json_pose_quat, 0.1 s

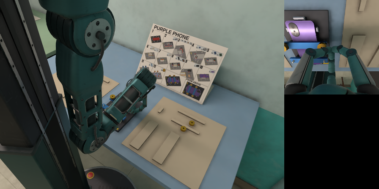R 187 226 55, 0 1 -100, 47 -88 0, 0, tips 0 -7 149, 7 4 151, -7 4 150. Base. Camera 212 -381 719, 0 73 -68, 100 5 6
{"arm": {"position": [0.187, 0.226, 0.055], "rotation": [0.002, -0.970, -0.245, -0.001], "gripper": 0.000, "thumb": [0.000, -0.007, 0.149], "index": [0.007, 0.004, 0.151], "middle": [-0.007, 0.004, 0.150]}, "base": [0.000, 0.000, 0.000]}

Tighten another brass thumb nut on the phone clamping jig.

{"arm": {"position": [0.164, 0.223, 0.056], "rotation": [0.001, -0.969, -0.247, 0.002], "thumb": [0.000, -0.001, 0.146], "index": [-0.004, -0.002, 0.143], "middle": [0.004, -0.002, 0.143]}}
